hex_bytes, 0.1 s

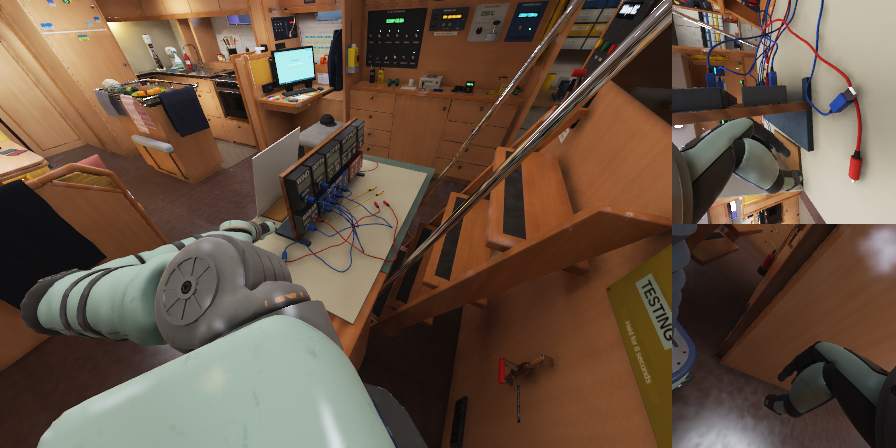R 265 878 -328, 0 100 0, 79 0 61, 13, tips 13 22 105, 13 57 105, 6 37 62. L -268 543 540, -44 74 50, -75 0 -66, 12, tips 12 -22 104, 13 -57 105, 6 -37 62. Base. Head 62 42. Camera 1467, -3 68 73, 100 4 0

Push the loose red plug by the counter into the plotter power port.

800800800800800800D7580080080080080080080080080081F8158207DD8027D4E4E80C7C87F480D8317F3800800800800800800800800
